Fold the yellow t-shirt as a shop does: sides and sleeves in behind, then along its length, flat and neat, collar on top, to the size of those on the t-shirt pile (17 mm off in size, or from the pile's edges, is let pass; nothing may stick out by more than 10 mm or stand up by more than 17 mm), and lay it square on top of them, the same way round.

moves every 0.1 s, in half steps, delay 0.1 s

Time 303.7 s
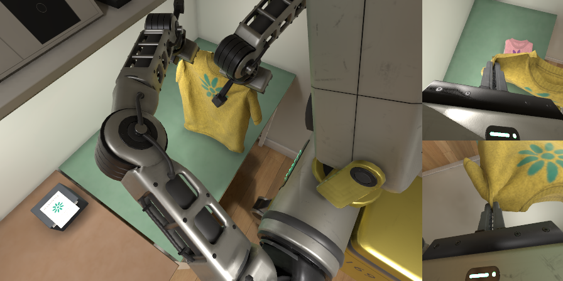C560 R528614359532582548417500555004e563544375 L479615391508579560589522460004e472568286

R479524469489500506500 L479524469489502506500
R480526471489500506500 L481526469489500504500
R482526472490500507500 L482526472491500505500
R482528472492500507500 L482528472491502505500
R482528472491500505500 L482530472489502504500
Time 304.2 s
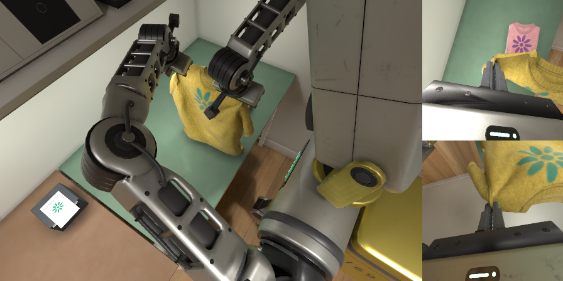C560 R523621351526588541417500555004e557546374 L473621383505585553587522456004e468568282

R482530472491500505500 L480532471489500504500
R482532472490500507500 L480530471491500505500
R482532472490500507500e477508492 L482530472489502504500
R480532471491498505500 L482532472489502504500
R480532471491500505500 L480534471489500504500
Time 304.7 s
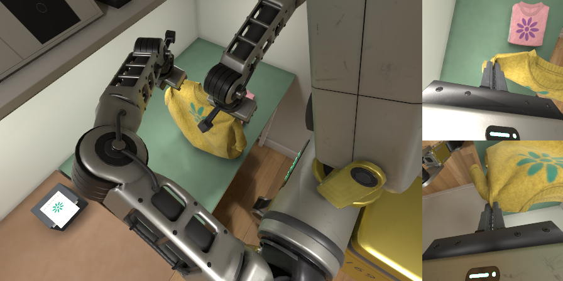C560 R518629344522591534417500555004e552549373 L469629376503589545586520454004e466569280

R482534472490500507500 L480534471489500504500
R483534470490500507500 L482532472489502504500
R483534470490500507500 L482534472489502504500
R480534471491500505500 L480536471489500504500
R480534471491500505500 L480536471489500504500
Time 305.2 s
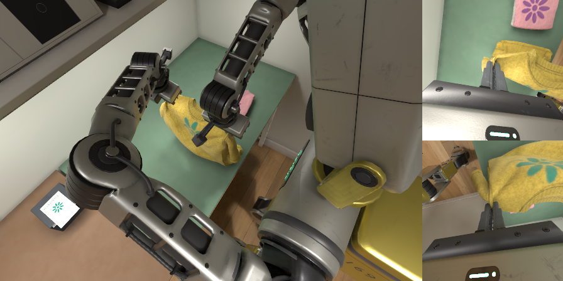C560 R513639335517595526417500555004e543554371 L463639368500594535585519451004e463572278

R480536471490500507500 L480534471490500502500
R483536470490500507500 L480534471492500503500e494502493
R482534472491500505500 L481536469491502505500
R480534471491500505500 L483534470489502504500
R480536471490500507500 L481536469489500504500
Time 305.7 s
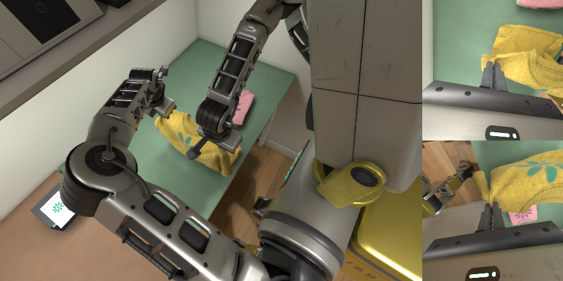C560 R507649327512598518417500555004e536559369 L458649360497596527584517448004e461573276

R481536469492500507500e476516485 L480536471489500504500
R481534469493500506500e477516483 L480534471492500503500
R481532469491500505500e476520485 L478532470492500503500
R481534469491500505500 L479534469491500505500
R480534471491500505500 L480534471491500505500
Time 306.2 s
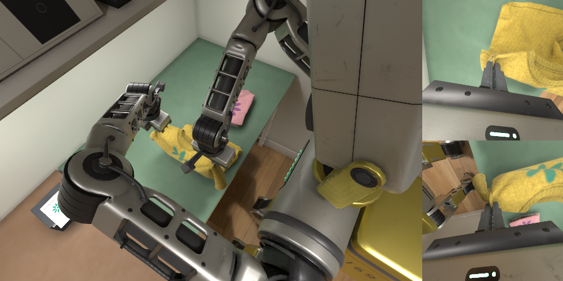C560 R503657320508599511417500555004e531564366 L453657352494598519584515447004e460576275

R481534469491500505500 L481534469492500503500
R481534469493500506500 L480534471490502502500
R480534471493498506500 L480534471489502504500e490524493
R480534471491500505500 L480534471491500505500e487526490
R480532471491500505500 L481532469494498504500e486524487
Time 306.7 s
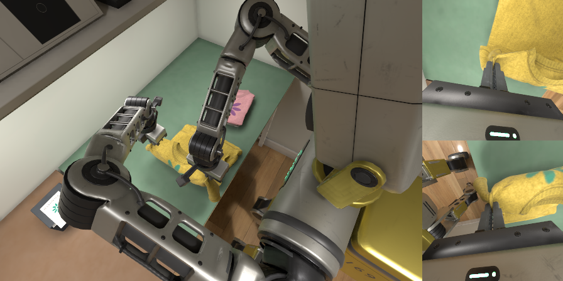C560 R497668311503600503417500555004e524572362 L447668344491599510583513445004e457582273

R483532470493500506500 L482532472492500503500e487528485
R483532470493500506500 L482534472491500505500
R482532472493500506500 L482532472491500505500
R482532472494500504500 L480532471494500504500e490524489
R480532471494500504500 L480530471494500504500e488528483
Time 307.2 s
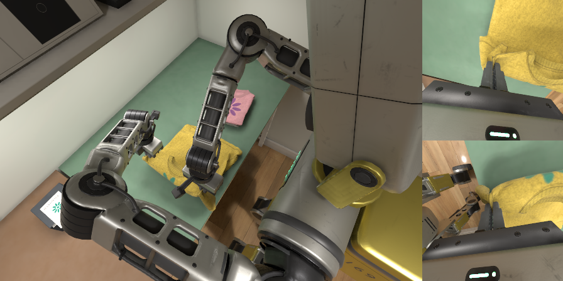C560 R492676303498600497416500555004e519579357 L442676336487599503582512445004e454588271

R484530473494500504500 L482530472495500502500
R490518484 L490518484495500502500
R495504496497500501500
hold
R502500501
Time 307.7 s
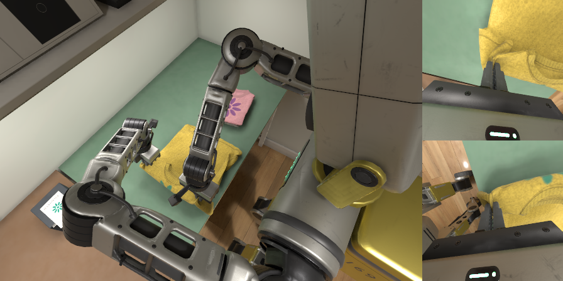C560 R489680300496600494417500555004e517583355 L440681332486599500582512444004e453591269

hold
hold
hold
R503500499
hold
R500500500
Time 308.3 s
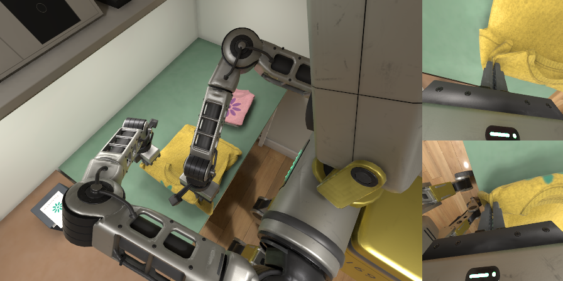C560 R489680300496600494416500555004e517583355 L440680332486599500582512444004e453591270

hold
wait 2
R495506491 L494506493
R491512485499500502500e494522495 L490512484
R488516479497500501500e494534499 L488516479497500501500
R486516478497500503500e494544504 L486516478496500500500e494518489
